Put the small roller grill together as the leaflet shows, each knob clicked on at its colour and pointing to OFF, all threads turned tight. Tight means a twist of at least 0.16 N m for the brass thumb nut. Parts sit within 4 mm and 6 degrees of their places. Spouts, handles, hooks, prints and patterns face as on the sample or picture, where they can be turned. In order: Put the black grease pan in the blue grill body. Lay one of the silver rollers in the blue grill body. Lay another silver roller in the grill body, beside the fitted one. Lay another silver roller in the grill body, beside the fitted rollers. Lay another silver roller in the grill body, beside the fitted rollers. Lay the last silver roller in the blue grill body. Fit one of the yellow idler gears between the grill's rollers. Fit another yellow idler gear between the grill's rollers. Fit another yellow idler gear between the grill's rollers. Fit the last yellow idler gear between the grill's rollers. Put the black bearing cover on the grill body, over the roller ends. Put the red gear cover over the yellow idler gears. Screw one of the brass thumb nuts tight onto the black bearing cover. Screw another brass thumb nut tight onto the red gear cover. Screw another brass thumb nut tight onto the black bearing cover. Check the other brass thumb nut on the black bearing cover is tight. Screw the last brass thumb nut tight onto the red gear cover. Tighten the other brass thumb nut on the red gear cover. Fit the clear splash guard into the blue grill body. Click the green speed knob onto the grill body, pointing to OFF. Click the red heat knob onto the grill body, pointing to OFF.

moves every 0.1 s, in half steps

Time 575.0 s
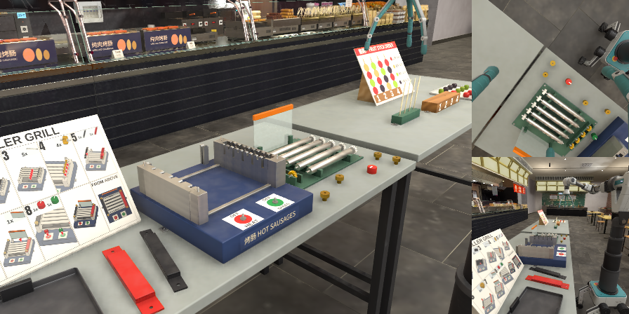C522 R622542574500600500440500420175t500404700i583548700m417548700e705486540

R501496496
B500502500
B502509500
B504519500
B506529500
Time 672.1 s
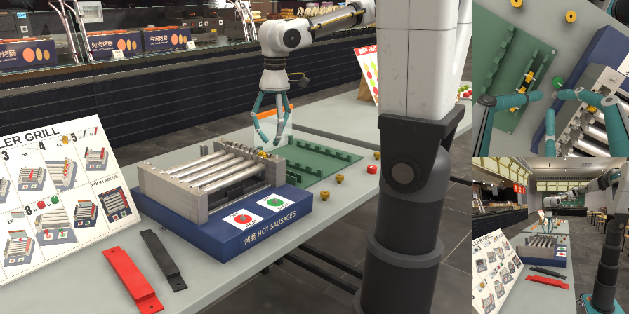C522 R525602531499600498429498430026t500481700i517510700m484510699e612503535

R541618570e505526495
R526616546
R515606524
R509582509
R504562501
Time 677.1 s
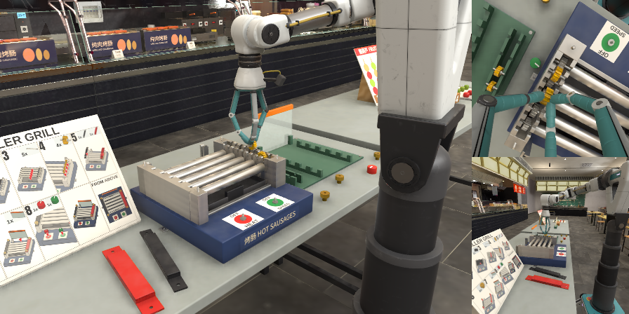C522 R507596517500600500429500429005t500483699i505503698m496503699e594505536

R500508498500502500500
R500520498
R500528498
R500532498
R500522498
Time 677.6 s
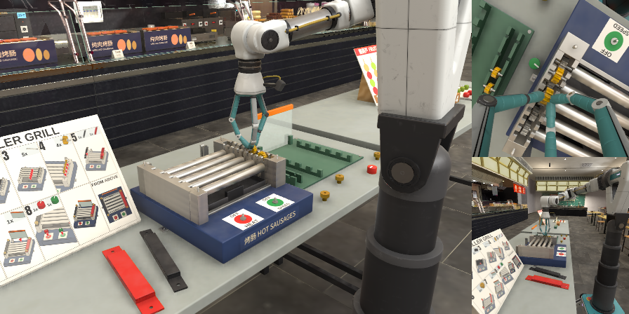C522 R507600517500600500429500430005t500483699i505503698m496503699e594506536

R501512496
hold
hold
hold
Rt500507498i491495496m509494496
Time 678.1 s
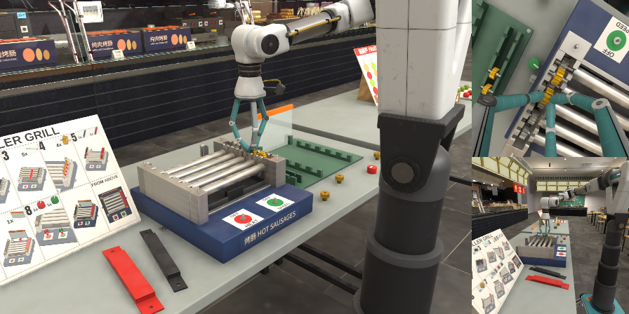C522 R507602517500600500429500430005t500483699i505503698m496503699e594507535

Rt500502499i497498499m503498499
Rt500499500i501500500m499500500
Rt500499500i501501500m499501500
Rt500499500i502501500m498501500
Rt500498500i502501500m498501500
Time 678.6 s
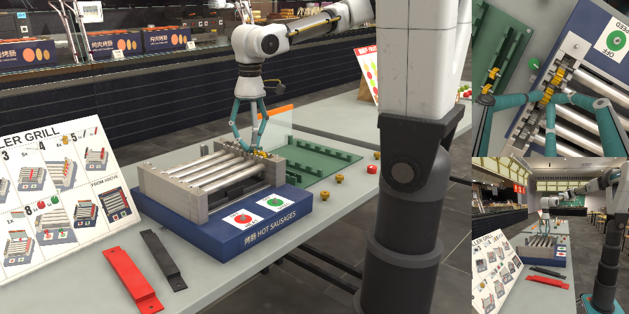C522 R507602517500600500429500430009t500480699i506504698m495504699e594507535

Rt500494500i507504500m493504500
Rt500494501i513507501m486508501
Rt500496500m485509501
R500498498i507504501m487507501
Rt500499500m495502500
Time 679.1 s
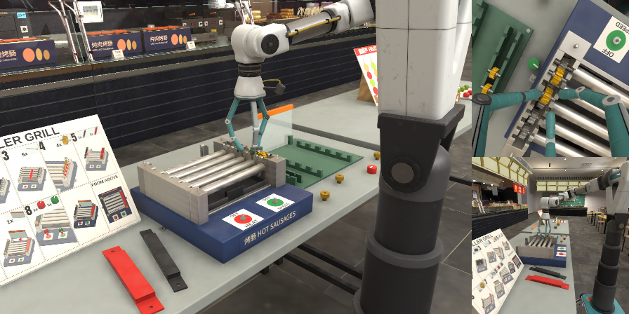C522 R507602517500600500429500430034t500476699i519511699m478513699e594507535

Rt500498501i499500500m502499500
Rt500500501i499500500m501499500
R502496500i498499500
Rt500505499i493496498m506496498
Rt500509497i488493496m512493496
Rt500511497i487493496m514492496
Rt500498501i506504502m497502502
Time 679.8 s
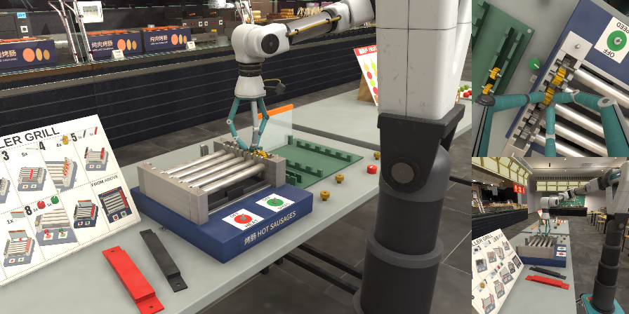C522 R507602518500600500429500430010t500485697i507504696m490506696e594507535

Rt500494503
hold
Ri504502501
R502494498t500501500i500499500
R502476498i500499500
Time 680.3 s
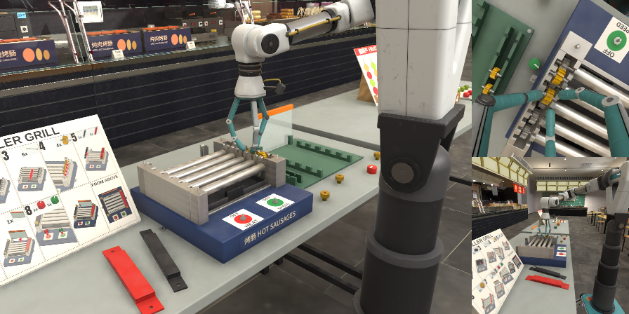C522 R507602518500600500429500430028t500479700i518510699m483510699e594507535

R504456503
R511448520e524472505
R522456543e536470505
R538482576e550476503
R551512602e557486500
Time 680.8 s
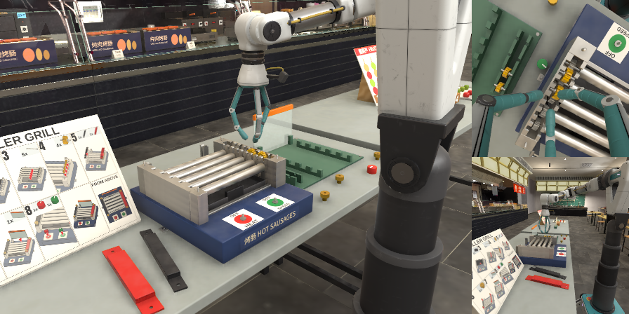C522 R510595523500600500429500430027t500480700i518510699m483510699e599503536

R557544615
R557572615
R547600597500498500500
R536616576
R524616548502498500500
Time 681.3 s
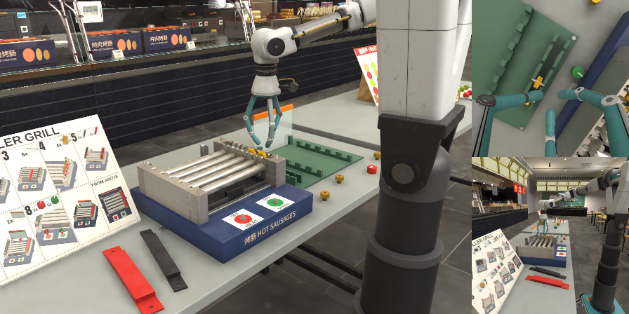C522 R519609544500600499429499430027t500480700i518510699m483510699e605505535

R515604524
R507584509
R504562503e482522496
R500538500
hold
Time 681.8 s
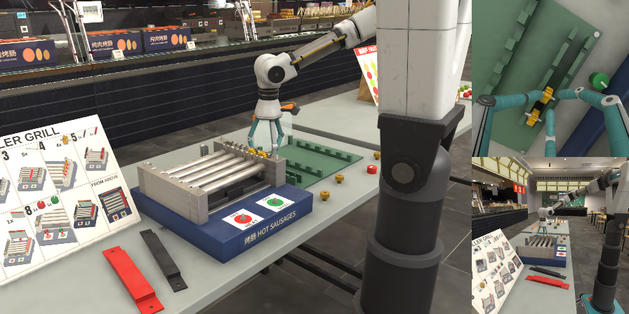C522 R521626548500600499430500429027t500480700i518510699m483510699e602511534

hold
hold
hold
Rt500505500i496498500m504498500
hold
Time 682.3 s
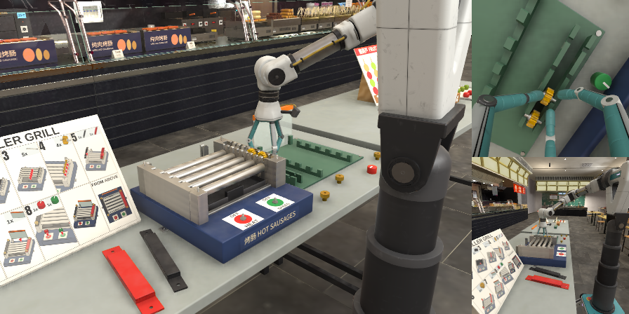C522 R521626548500600500429500429023t500483700i516509699m484509699e602511534

Rt500505500i496498500m504498500
Rt500500499i496498500m504498500
Ri496498500m504498500
Ri496498500m504498500
Rt500499500i496498500m504498500
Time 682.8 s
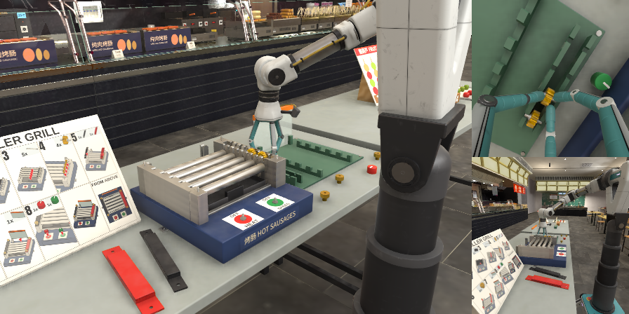C522 R521627548500600500429500429015t500483699i510506699m490506699e602511534

R501498496i496498500m503498500
Rm503498500
Rt500499500i496498500m503498500
Ri496498500m503498500
Ri496498500m504498500
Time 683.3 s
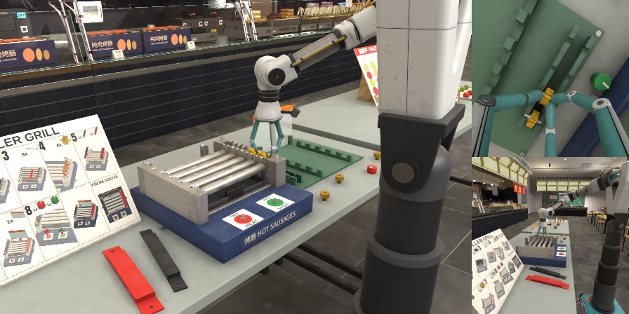C522 R521626548500600500429500429010t500481699i506504699m494504699e602511534

Ri496498500m504498500
Ri499499500m500499500
Rt500504499i495497498m505497498
Rt500509497i490494495m510494495
Rt500511497i486492494m513492494
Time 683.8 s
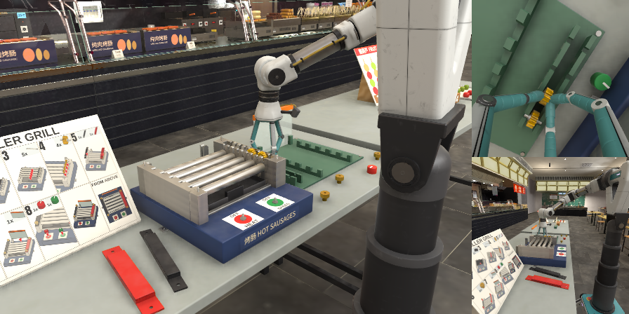C522 R521627548500600500429500429006t500482699i505503699m496503699e602511534

Rt500510497
Rm513493494
hold
hold
R501478496
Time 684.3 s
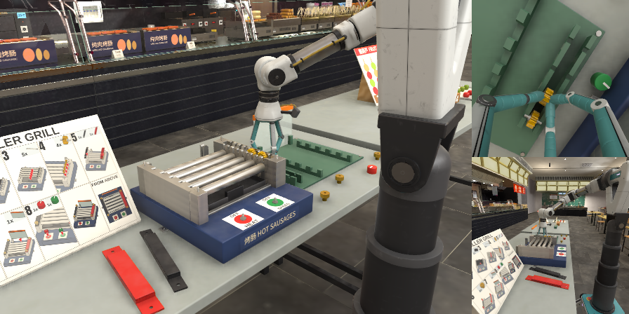C522 R521627548500600500429500429005t500482699i504502699m496502699e602511534

R501456496
R497420494
R493392489
R478368471
R460356452
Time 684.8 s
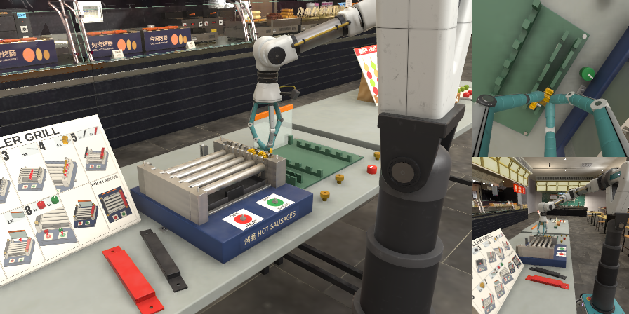C522 R519610546499600500429500429005t500483699i504503699m496502699e605506535

R436368425e468460510
R418390404
R412426395
R415458399
R436494423
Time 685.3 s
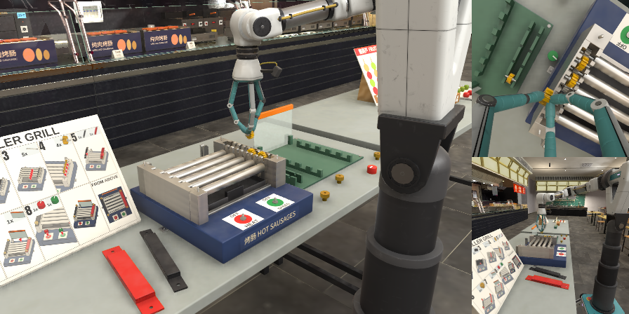C522 R504593529500600500429500429005t500483699i504503699m496502699e595502536

R459520448498500500500
R479526473
hold
hold
hold
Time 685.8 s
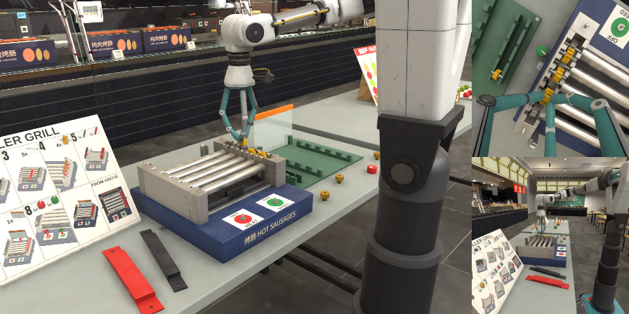C522 R500596524500600499429499429005t500483699i504503699m496502699e589504536

hold
hold
R503510496500498502500
R503520496497498504500
R503530496
R503530496
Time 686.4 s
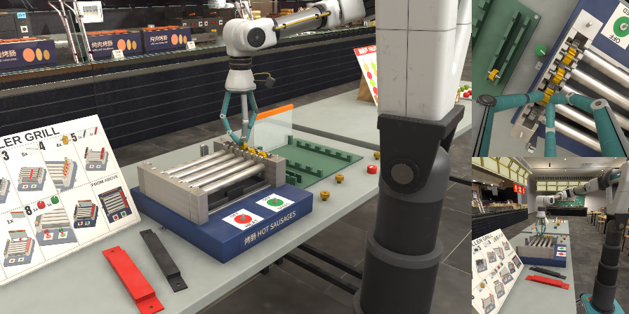C522 R500600524499600498430498429005t500483699i504503699m496502699e590505536

R501522496
hold
hold
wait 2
Rt500507498i491495496m509495496
Rt500502500i497498499m503498499
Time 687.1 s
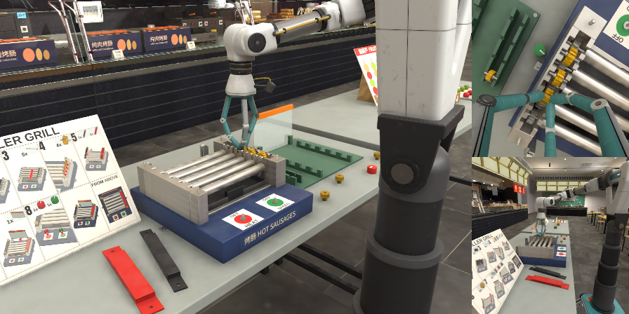C522 R500602524498600498430497429005t500482699i504503699m496502699e590507535

Rt500499500i501500500m499500500
Rt500499500i501501500m499501500
Rt500499500i502501500m499501500
Rt500498500i503501500m498501500
Rt500494500i507504500m494504500
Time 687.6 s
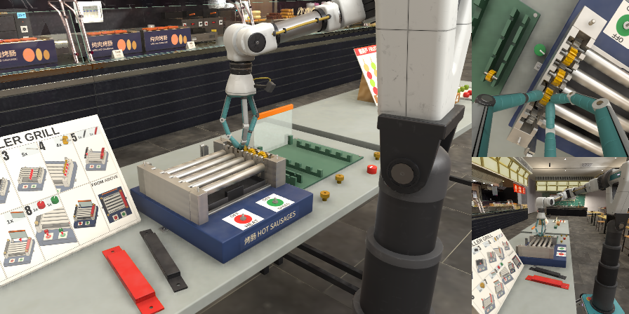C522 R500602524498600498430497429010t500480699i506504699m494503699e590507535

Rt500493500i513508500m487508500
R500498498t500496500i511506500
Ri506504501m493504501
Rt500499501
hold
Rt500498501
R502498500
R504496501
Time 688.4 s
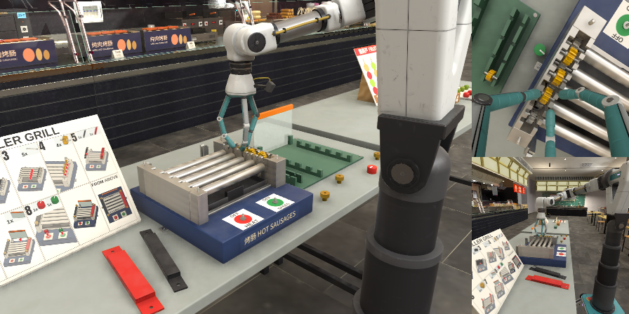C522 R500602524498600498430497429031t500476699i518511700m482511700e590507535

Rt500497501
Rt500496501
hold
hold
Rt500502500
Rt500503500
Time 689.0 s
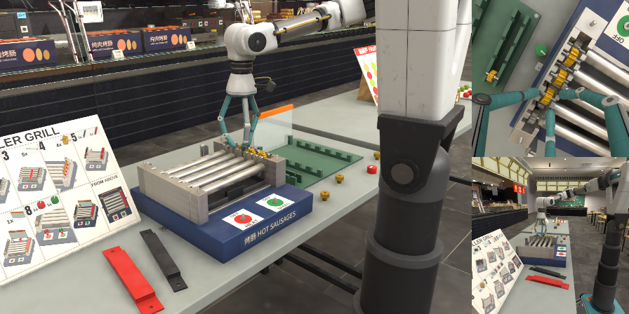C522 R500602524498600498430497429033t500474700i518511700m482511700e590507535

R501494496t500505500i499499500m501499500
R500476498t500503499i497498499m503498499
R502456502t500507497i492495497m508495497
R509448521t500509497i490494496m511494496
R520458545500500498500t500508498i491494497m510495497
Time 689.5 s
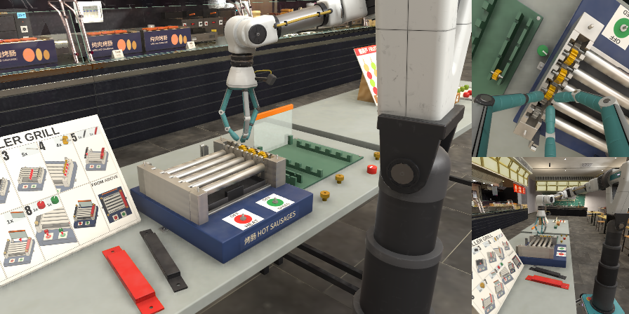C522 R501596526498600498430497429013t500483697i509506697m491505697e591505536

R531482581t500499501i506503502m494504502e530478504
R542510609502500498500t500496502
R548544622m491505503
R548570622i503502501
R542600603502500498500
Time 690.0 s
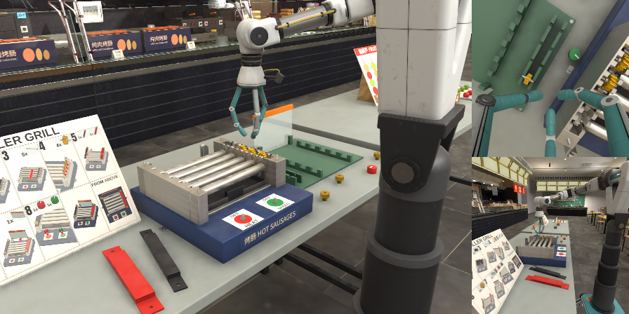C522 R509602547499600498430498428026t500480699i517509699m483510699e597503536

R533618581
R521618551504500499500
R512604528e477540491
R507582511
R504562503
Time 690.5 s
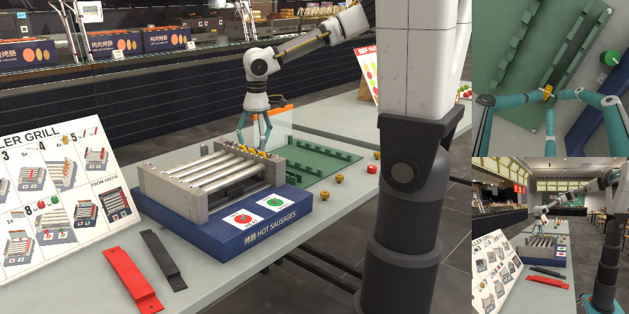C522 R512623556500600499430500429026t500480699i517510699m483510699e594511535

R502538498
hold
hold
hold
hold
Rt500504500i496498500m504498500
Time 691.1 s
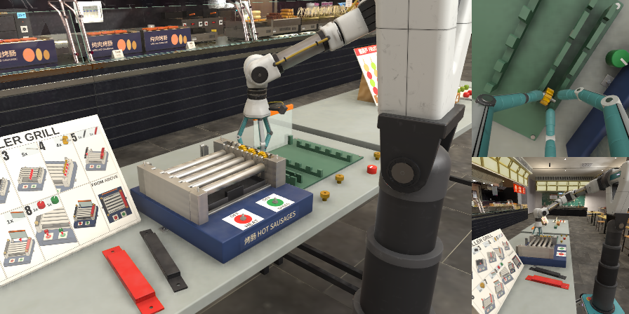C522 R513626556500600500430500429026t500481699i517510699m483510699e593513534

hold
Rt500504500i496498500m504498500
Rt500499500i496498500m504497500
Ri496498500m504497500
Ri496498500m504498500
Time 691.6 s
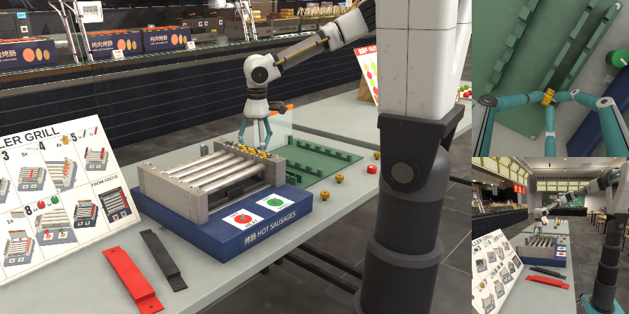C522 R513627556500600500430500429015t500482699i510506699m490506699e593513534

Ri496498500m504498500
Ri496498500m504498500
Ri496498500m504498500
Ri496497500m504497500
Ri496497500m500499500
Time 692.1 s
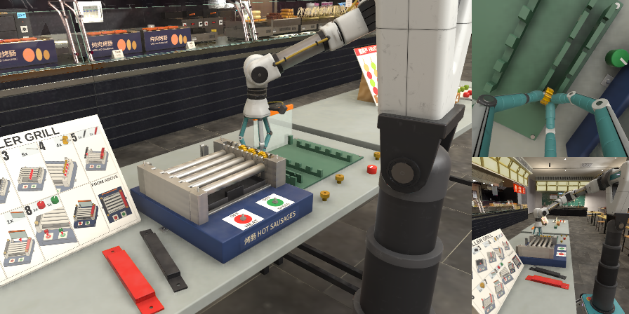C522 R512626556500600500430500429009t500481700i506504700m494504700e593513534

Rt500502499i499499499m502499499
R500500498t500506498i495497497m507496497
Rt500510497i489493495m512493495
Rt500511497i487492494m513492494
Ri487492494
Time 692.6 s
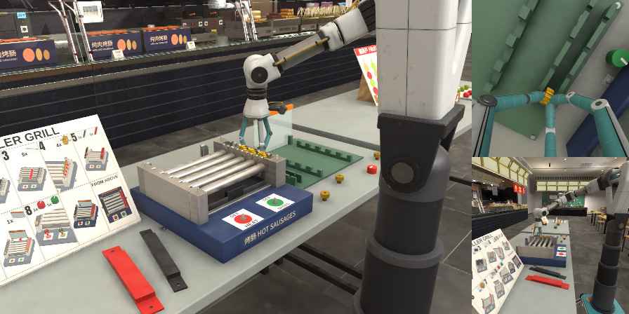C522 R512627556500600500430500429006t500483699i504503699m495503699e593513534

Rm513492494
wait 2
R501480496
R501458496
R497424492
R490396484
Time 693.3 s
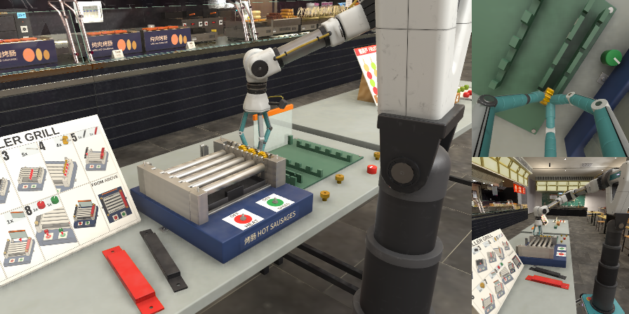C522 R512620556500600500430500429005t500483699i504503699m495503699e594511534

R473376462
R456368437e493454509
R437374413e475460507
R426390395e455468504
R422418392e443482500
